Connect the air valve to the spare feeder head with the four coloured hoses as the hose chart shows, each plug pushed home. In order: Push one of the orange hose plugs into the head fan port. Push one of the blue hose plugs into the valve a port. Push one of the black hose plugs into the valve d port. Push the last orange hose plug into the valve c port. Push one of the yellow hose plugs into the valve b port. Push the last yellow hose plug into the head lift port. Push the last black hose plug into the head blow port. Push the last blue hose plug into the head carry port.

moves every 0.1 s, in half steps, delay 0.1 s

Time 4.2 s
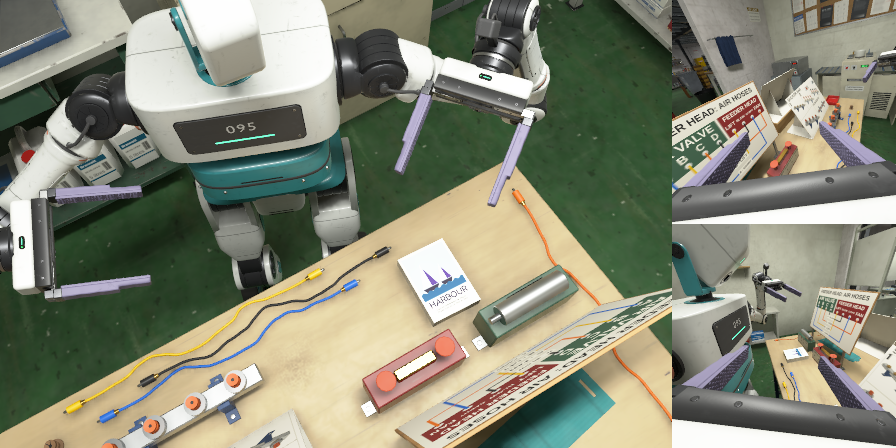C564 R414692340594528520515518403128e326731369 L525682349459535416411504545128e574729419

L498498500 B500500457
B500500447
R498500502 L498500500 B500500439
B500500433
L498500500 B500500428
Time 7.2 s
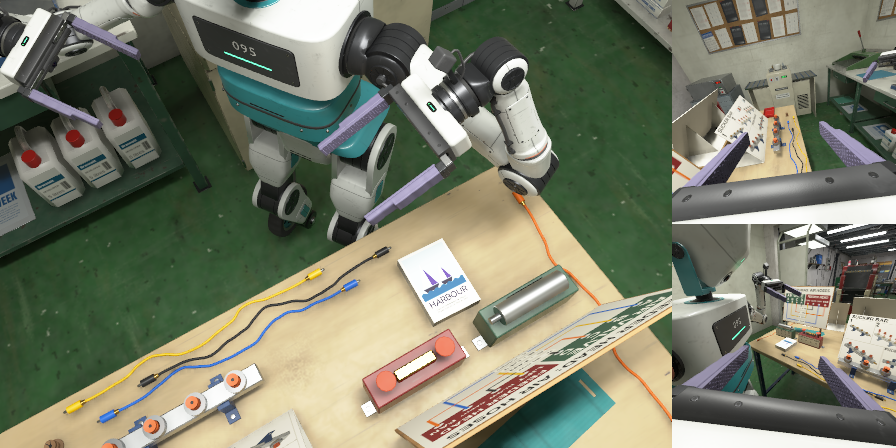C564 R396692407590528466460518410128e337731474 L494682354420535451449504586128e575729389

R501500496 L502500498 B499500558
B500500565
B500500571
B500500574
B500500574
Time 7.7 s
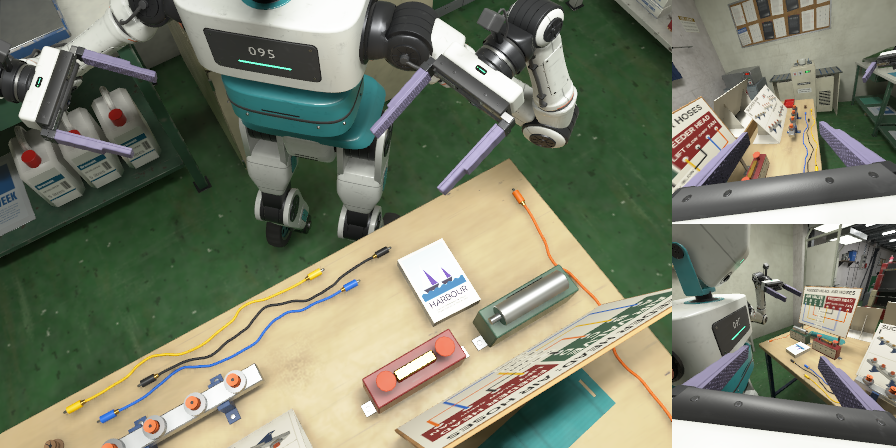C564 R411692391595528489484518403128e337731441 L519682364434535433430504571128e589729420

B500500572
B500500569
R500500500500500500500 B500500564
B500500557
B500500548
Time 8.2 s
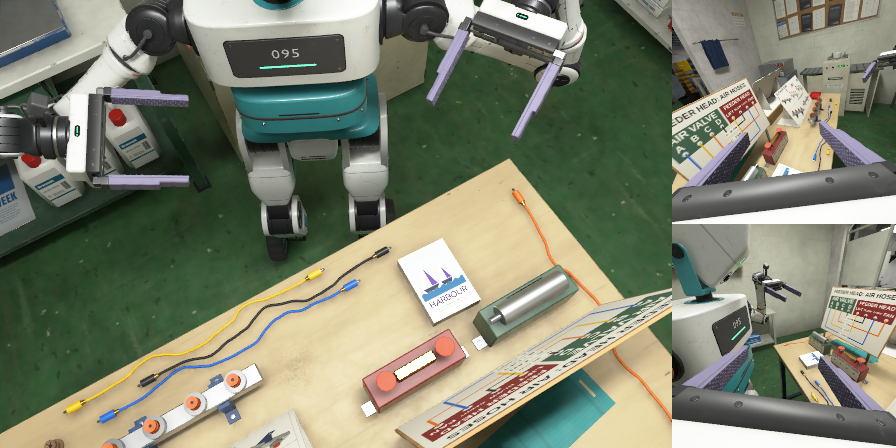C564 R431692379595528515510518402128e346731409 L542682382454535418414504550128e595729453

L498500500 B500500537
R498500502 B500500526
B500500514
L498500498
hold
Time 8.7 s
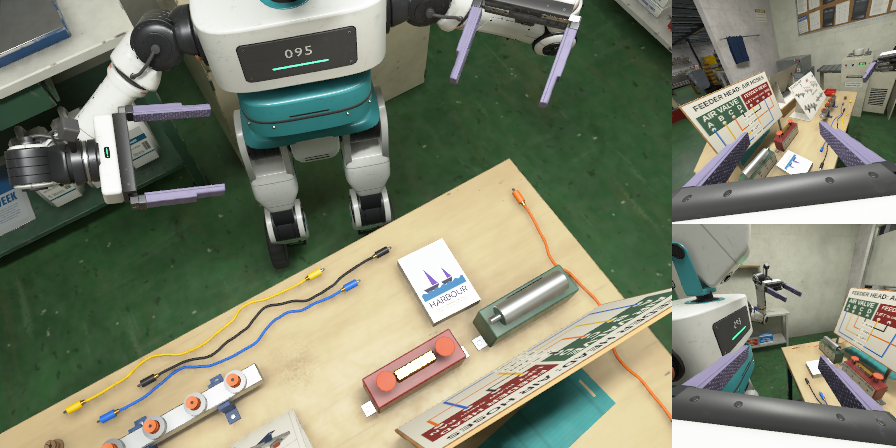C564 R439692376593528525521518404128e351731399 L550682391463535414409504540128e595729464

hold
hold
hold
L503516495502508498460
L506536489507516497460
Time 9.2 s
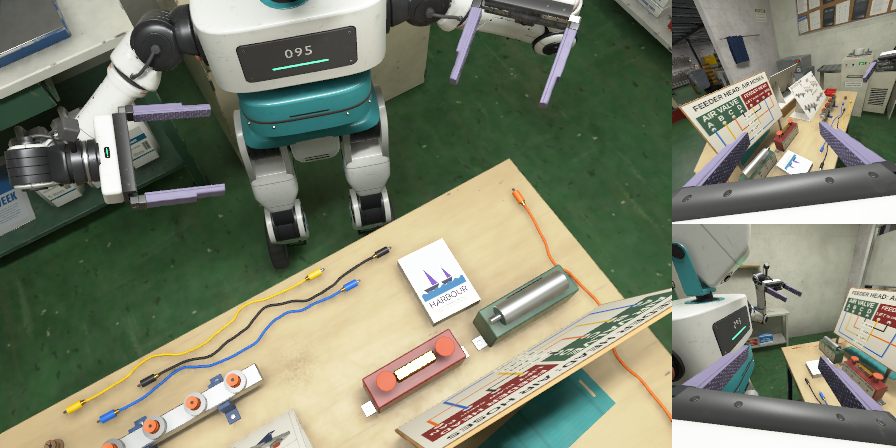C564 R439692376593528525520518404128e351731399 L550684390461536415410505543128e594730464

L509552486511524496460
L511562484511530494500
L512566482511532494460
L514566482511532494460
L514564482510532492460
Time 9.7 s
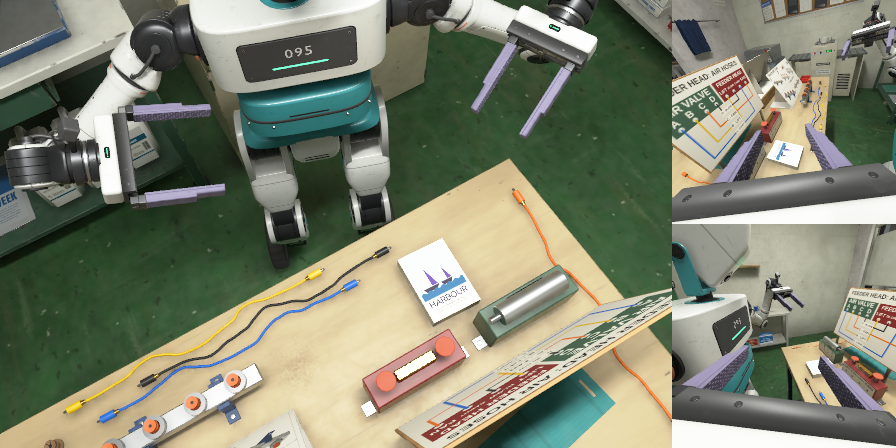C564 R439692376593528525520518404128e351731399 L553700385441546433426503567056e591736464

L513562484510532492468
L515560485510532492500
L517558487508532489500
L515556487506532491500
L515554489506532491500e524458495
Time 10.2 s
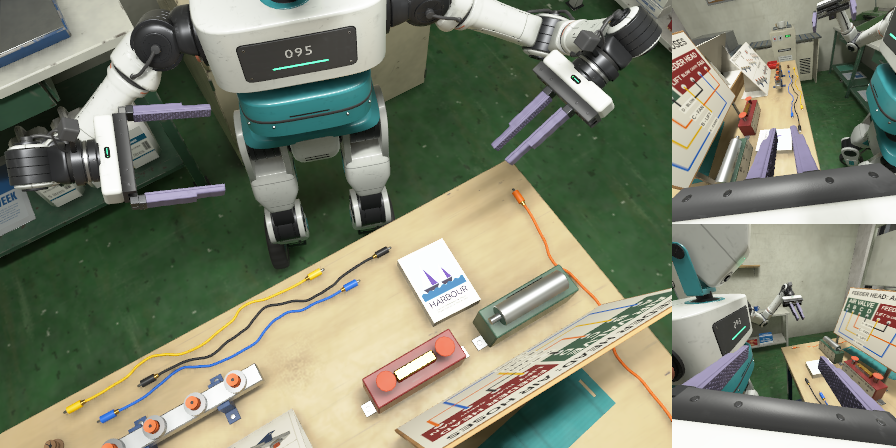C564 R439692376593528525520518404128e351731399 L557717381427555459452501588024e594732462

L515552489504534491500e531438498
L515550489504534491500e527438487
L516548489502532492500e522444474
L516546489502532492500e514462462
L520544494502534492500e504484448
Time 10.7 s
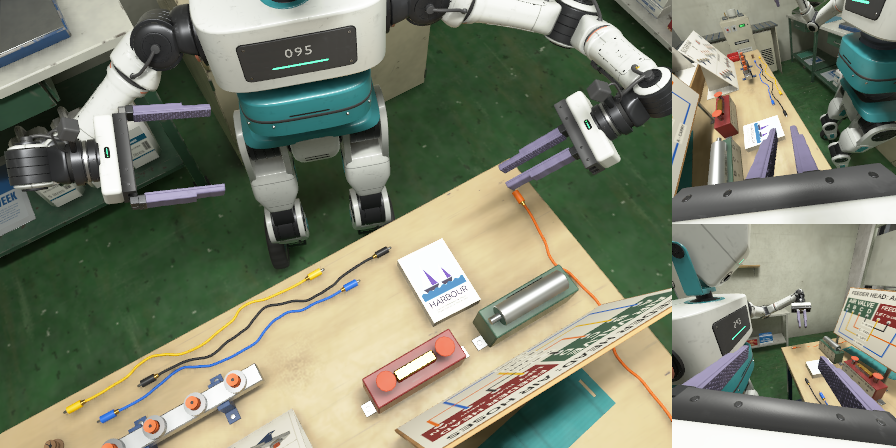C564 R439692376593528525520518404128e351731399 L561731378423562487483500599024e600717456

L523540497500534492500e498496440
L529538498500534492500e493498442
L533534500500534492500e495490446
L530526504499530494500e504466462
L527520506499526494500e508452471
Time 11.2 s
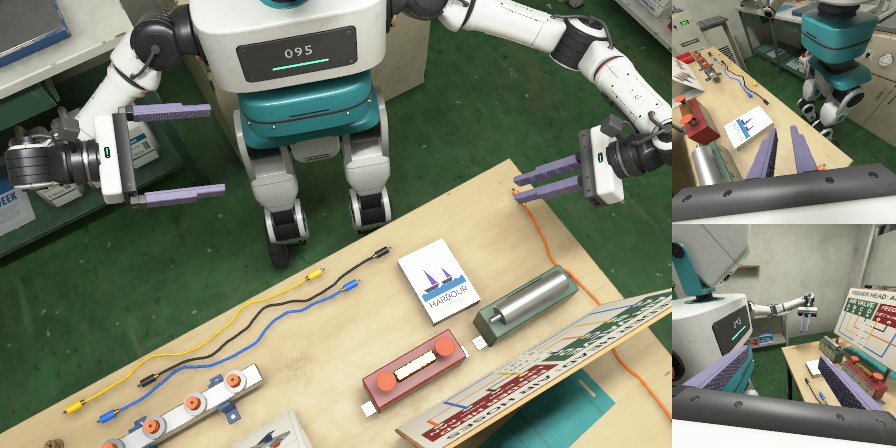C564 R439692376593528525520518404128e351731399 L569740378426566511516500599024e600714441

L529520506499524494500e507446477
L529522506499524496500e504446472
L529520506499524496500e500448471
L529522508499524496500e498446469
L531524508499526496500e493450464
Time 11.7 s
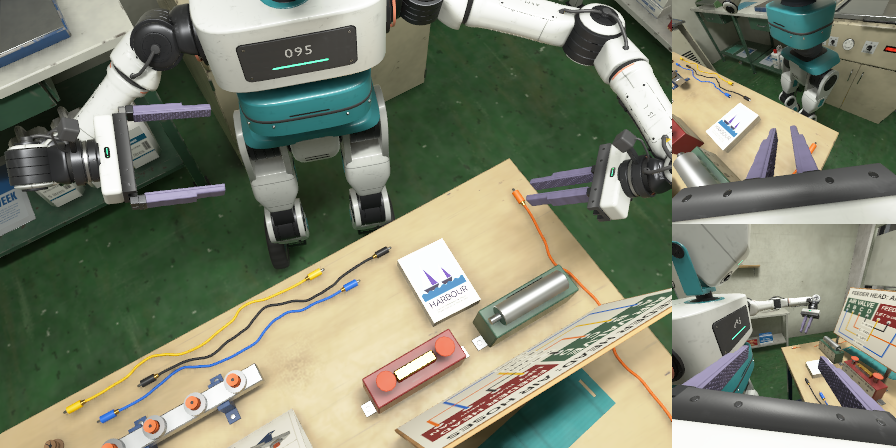C564 R439692376593528525520518404128e351731399 L577746380433569527538501592024e600699433

L537526509499528496500e488458457
Re497498504 L535530509499532496500e481464453
L533536511499534496500e477476451
Re503502496 L527542507499536496500e477494453
L517550506499536496500e478512457
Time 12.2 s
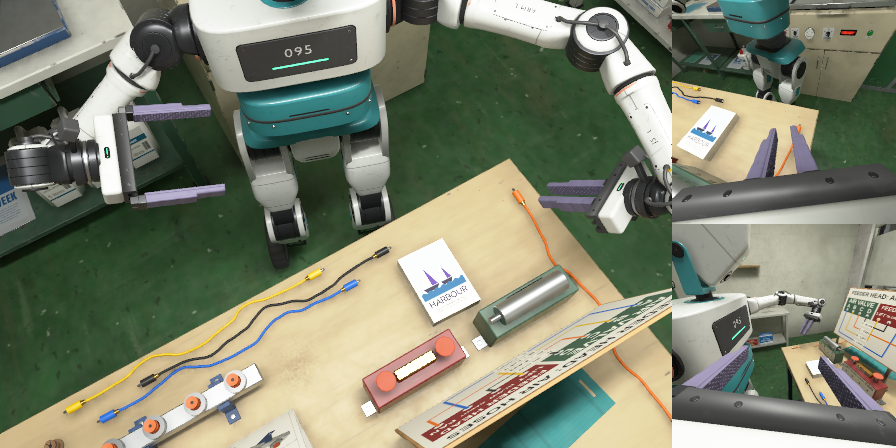C564 R439692376593528525520518404128e351731399 L586755382446571545565501576024e595692420

L509554504500532498500e480516465
L501554504500526498500e482518470
L497544504500518498500
L498530502498512500500
L500516500498506500500
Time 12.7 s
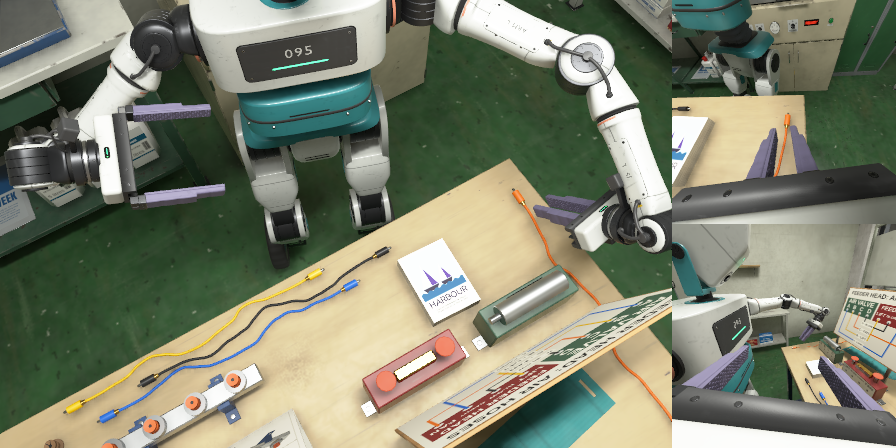C564 R439692376593528525520518404128e351731399 L587767383458572556580500560024e590696413

L500506500
hold
hold
L494506511500508500500
L487514522502516500500
L483520531502522500500
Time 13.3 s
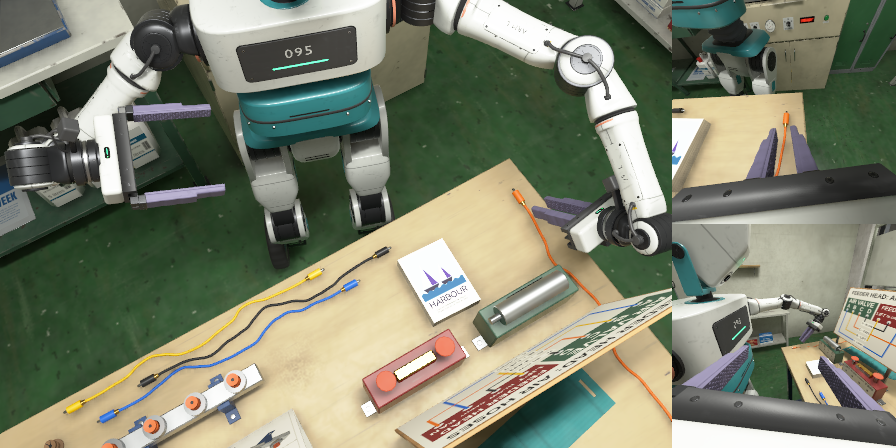C564 R439692376593528525520518404128e351731399 L586769385461572558583500556024e591696414

L480524537502524500500
L481526535502518500500
L486524528500510500500
L490522518
L494516511
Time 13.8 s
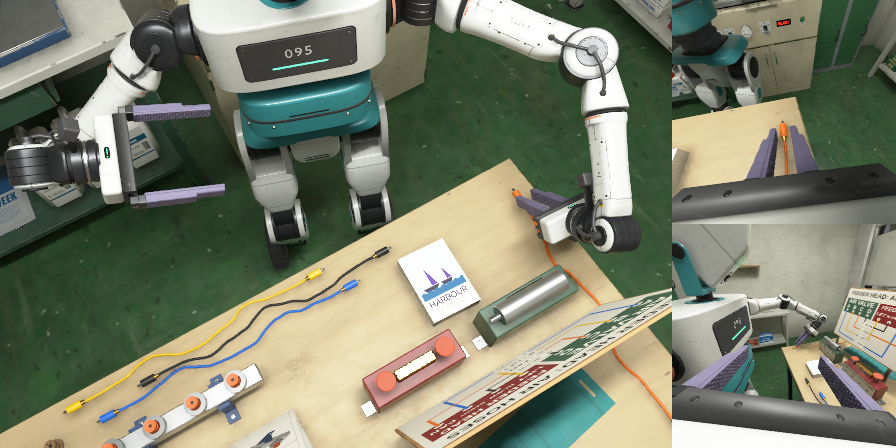C564 R439692376593528525520518404128e351731399 L581776393471571564591500542024e594697419

L497508505
hold
hold
L500502500
L500504502
L498506502
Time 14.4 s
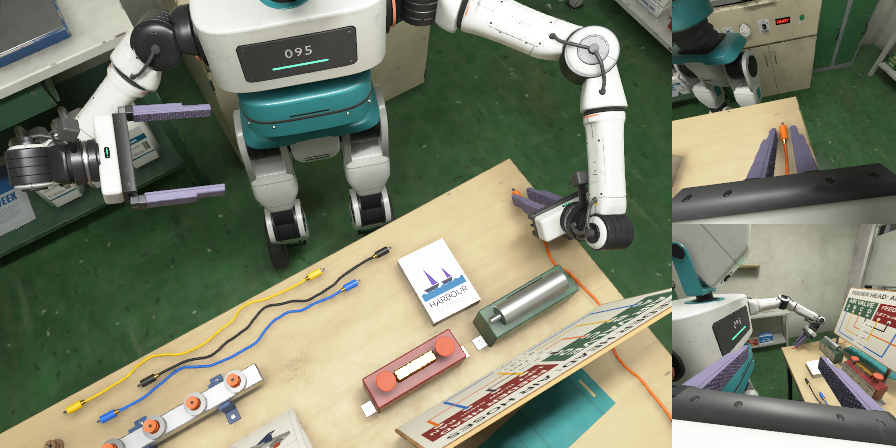C564 R439692376593528525520518404128e351731399 L580777395470571564591500543024e594698419

L497508504
L497510504
L497508504
L497508504
L497508504
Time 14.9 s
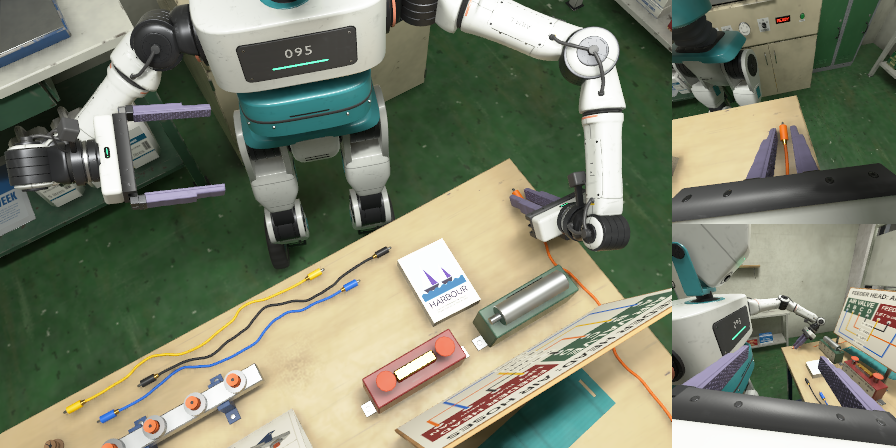C564 R439692376593528525520518404128e351731399 L580780395470571564591500542024e594698419

L497508505
L500500500
hold
hold
hold
hold
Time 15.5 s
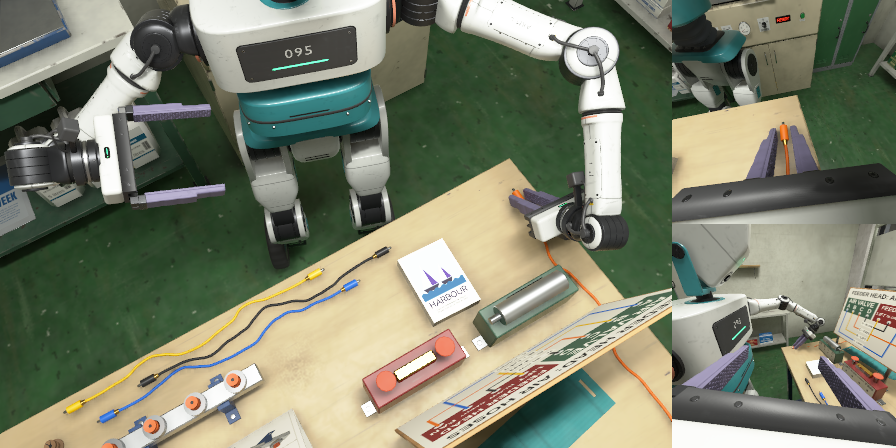C564 R439692376593528525520518404128e351731399 L579780396470571564591500542024e594699420

hold
L500500500500500500476
hold
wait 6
L494480507500492500500
L487458514500484500500
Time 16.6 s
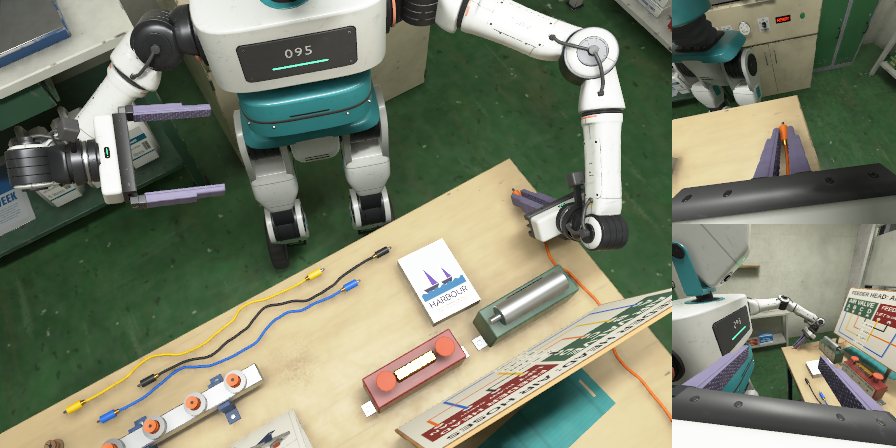C564 R439692376593528525520518404128e351731399 L579779396470571564590500543013e595698421

L478442516500474502500
L468436518502466502500
L461444512502464502500
L454456505502462502500
L445464497502462502500
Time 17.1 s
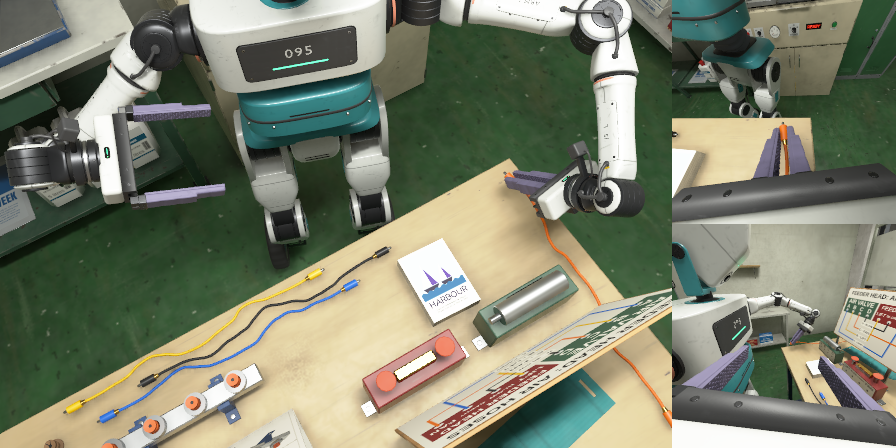C564 R439692376593528525520518404128e351731399 L571764400453571552574500567013e601693437

L438468492500462500500
L431470488500462500500
L426474483500462502500
L421478478500462502500
L418480473500462502500
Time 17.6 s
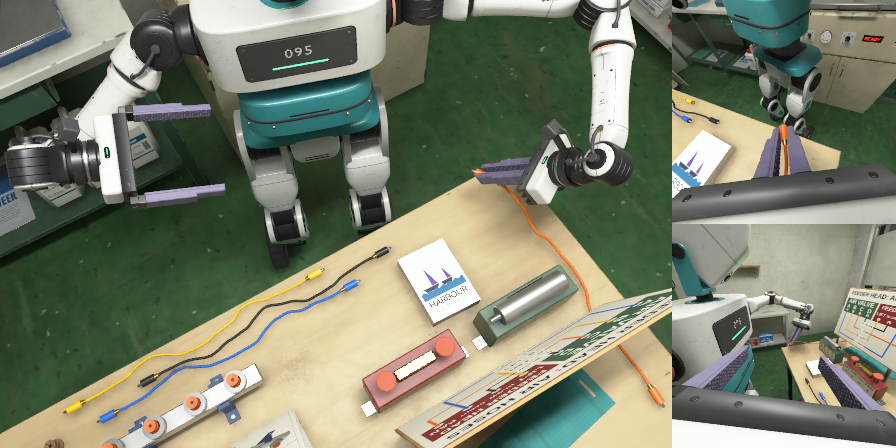C564 R439692376593528525520518404128e351731399 L552756396438571532546500589013e603693448

L416482471500462502500e500494520
L414486470500462502500
L413492468500462502500
L411496466498462502500
L407500463498464500500
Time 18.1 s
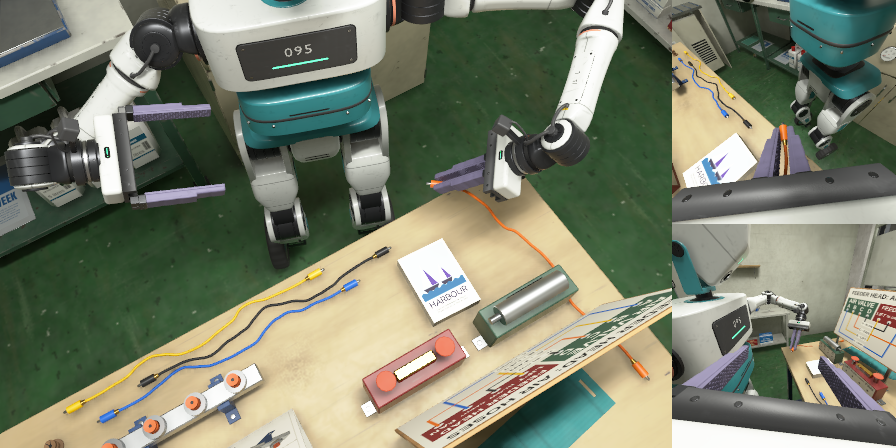C564 R439692376593528525520518404128e351731399 L528752388430571508511499599013e604692451

L402502460500464500500e495492466
L400506457500466502500e492484447
L401506456498470502500
L401508456498472500500
L405510456498472500500
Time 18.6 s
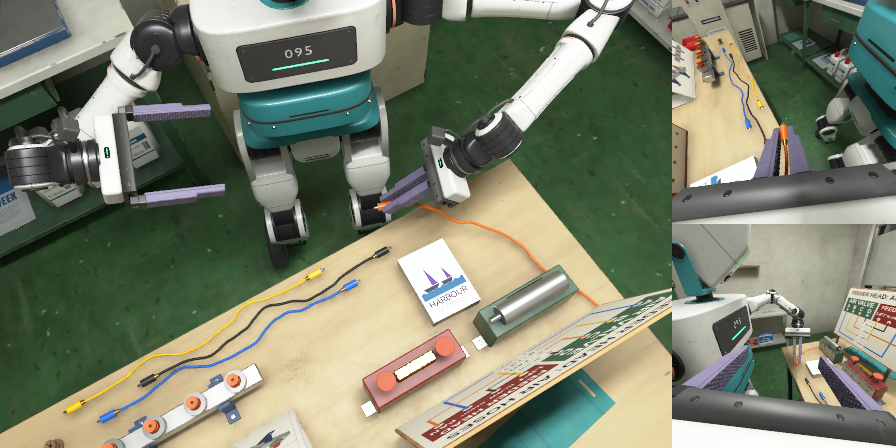C564 R439691376593528525520518404128e351731399 L501753377431571486480499598013e600688434

L414508460498472500500
L425508467498476500500
L433510470498476500500e453500421
L438510473498472500500
L446510473498466502500
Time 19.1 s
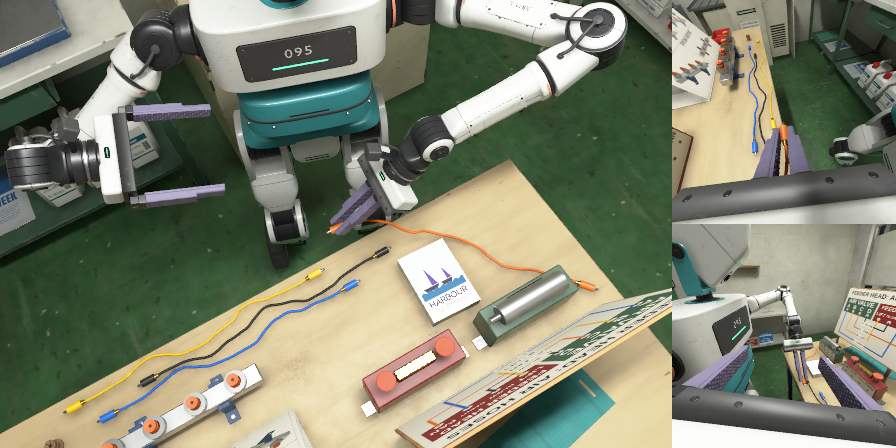C564 R439692376593528525520518404128e351731399 L480756368437572470456500590013e588685410

L461508472498462502500
L479506471498462502500
L495506466498462502500e466532467
L506506460500462500500e471526472
L514506452500462500500e472526476
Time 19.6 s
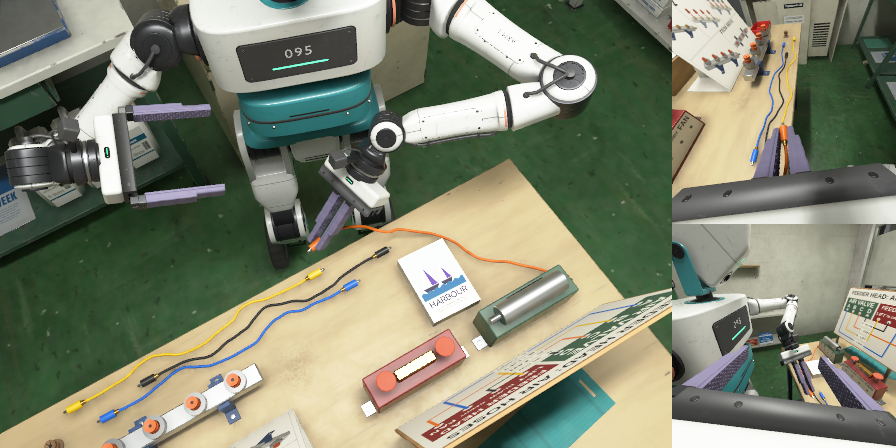C564 R439692376593528525520518404128e351731399 L473758360451571449428500569013e579697399

L519506447500462500500e470516476
L523506446498462500500e472516478
L526506442498462500500e469516480
L526506442500462500500e468508477
L524508444500462500500
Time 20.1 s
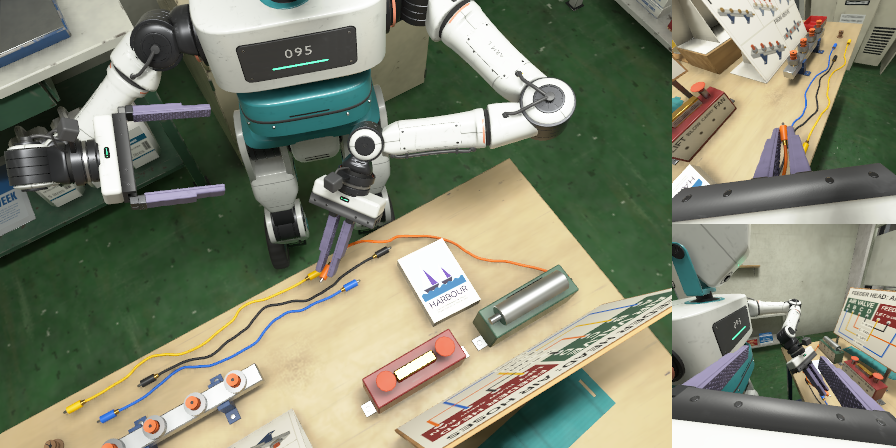C564 R439691376593528525520518404128e351731399 L479760344473571435408500538013e570701393

L524508444500464500500
L523508447500464500500
L520510451498462498500
L518512453498462498500
L518514453500462500500
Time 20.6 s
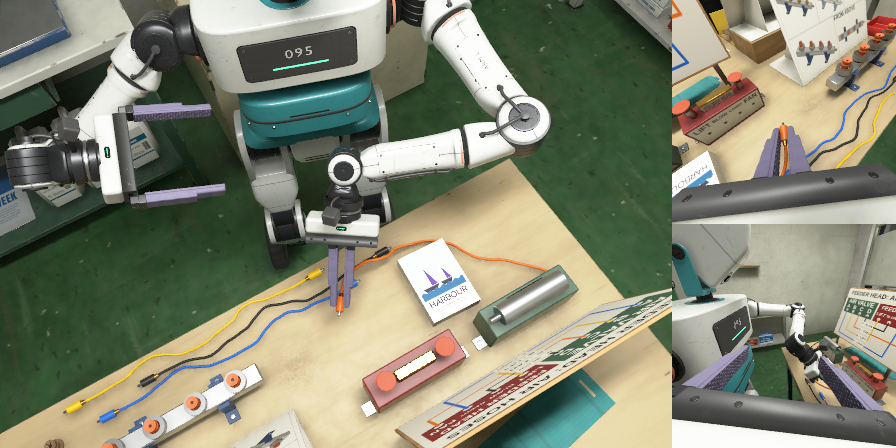C564 R439692376593528525520518404128e351731399 L485763330498571429400500503013e559706387

L517518455500464500500
L519520455498464500500e450510484
L522520453498464500500
L524522454500466500500
L523524456500468500500
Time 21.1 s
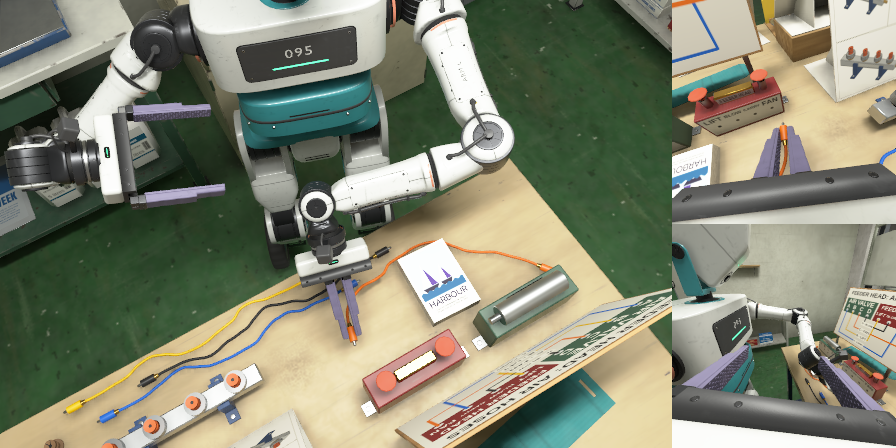C564 R439692376593528525520518404128e351731399 L491768316523571433405501468013e545709383

L517520465498476502500
L511514478498484502500
L506506489
L501500496500498500500
hold
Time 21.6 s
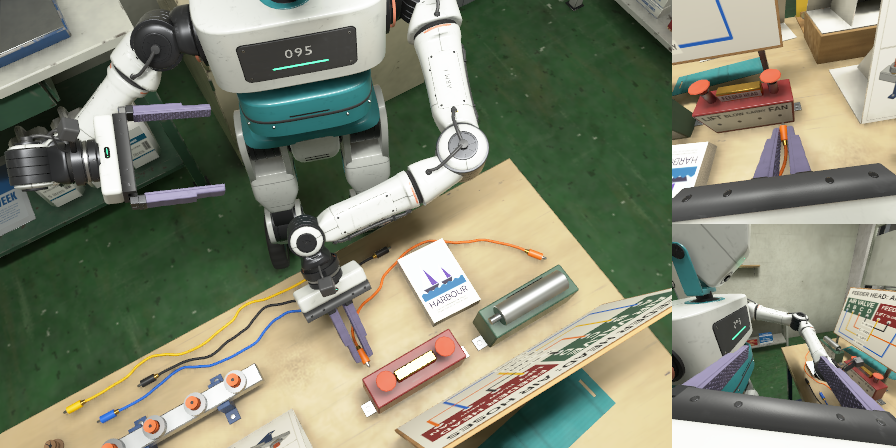C564 R439692376593528525520518404128e351731399 L494772310534571438412500452013e539712382

hold
hold
hold
L505500497
L507500495
L505498495
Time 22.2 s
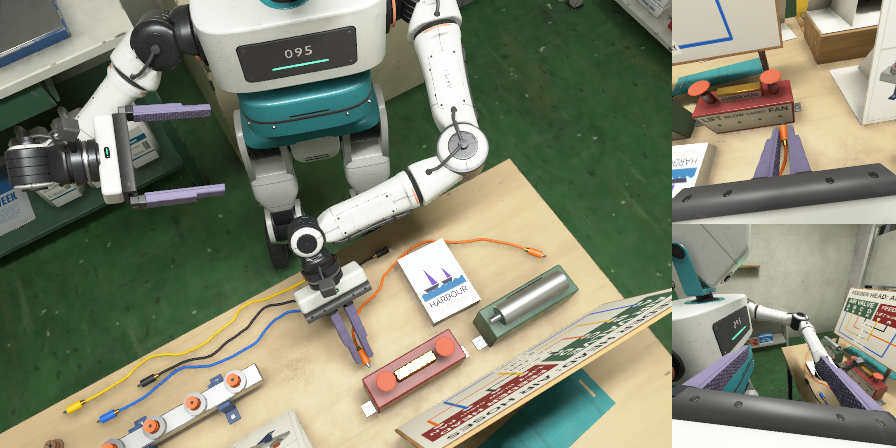C564 R439692376593528525520518404128e351731399 L495772309534571438412500452013e539712382

L505498495
L507500495
L507500493
L506500493
L506500491
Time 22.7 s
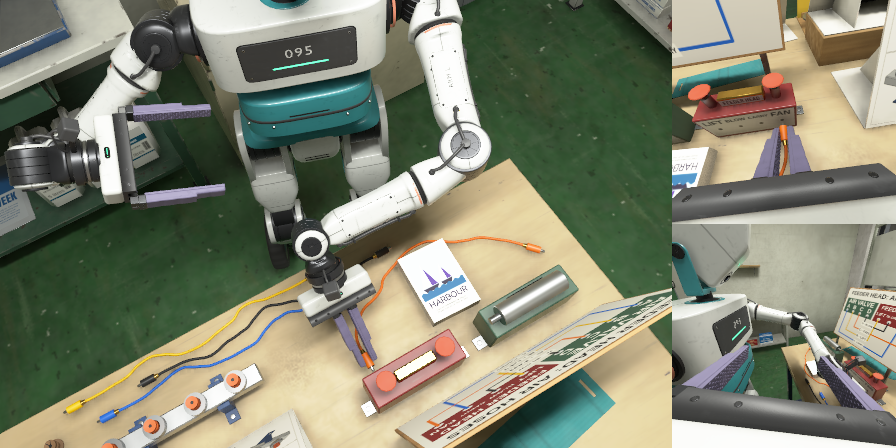C564 R439692376593528525520518404128e351731399 L497772307534571438412500452013e540711382

L506500491
L504498491
L504498489
L507496487
L507496485
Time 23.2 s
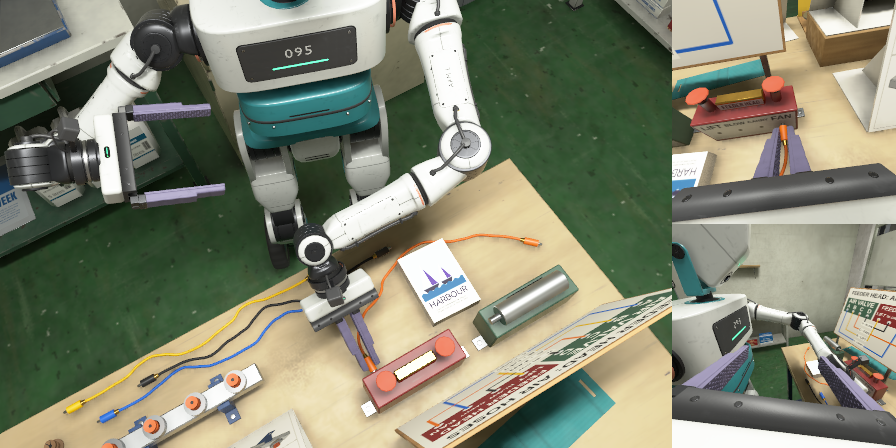C564 R439691377593528525520518404128e351731399 L498772306534572439412500452013e540711382

L510496482
L511496478
L513496476
L514496472
L513494474
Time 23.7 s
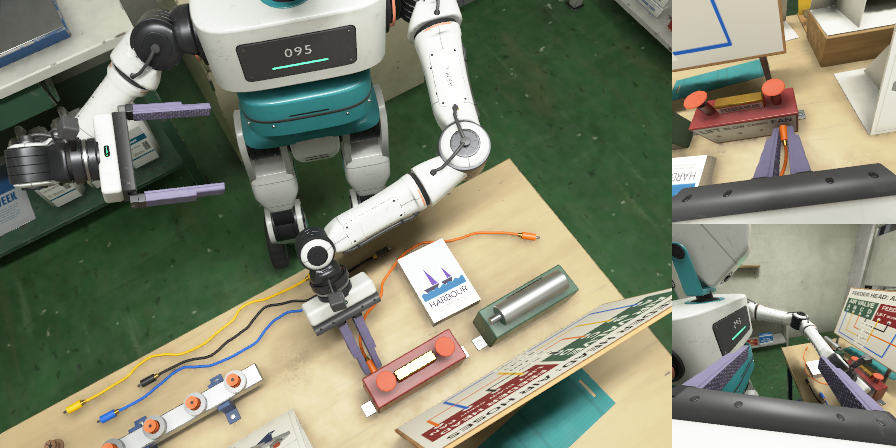C564 R439691377593528525520518404128e351731399 L498772304533572440412501452013e539711382

L516494473
L500502498500500500500
hold
hold
hold
